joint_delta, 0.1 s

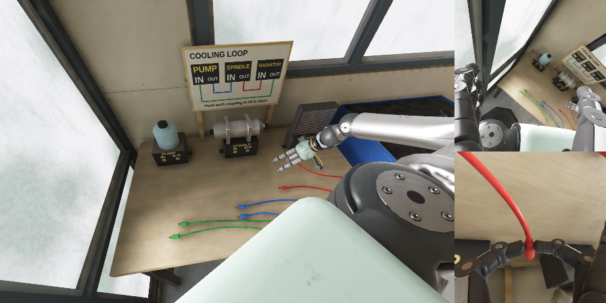R joints 88 106 -119 100 -34 5 -3, 366 -599 919, 43 12 -90, 4 99 15, 9, tips 0 -16 129, 23 97 134, 0 11 131, -23 104 128. L joints 56 144 38 115 -73 72 -100, 184 227 1621, 77 -18 -61, 8 -92 37, 126, tips 0 76 145, 23 -74 147, 0 -74 147, -23 -74 147. Torso joints 845. Base. Head -36 49. Camera 113 -48 1569, 53 -39 -75, -59 -81 0

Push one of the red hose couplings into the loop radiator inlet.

R500530507468498500553491t500515490i500500500m500478485r500500500 L496509497489500503493500 T495 B500500500
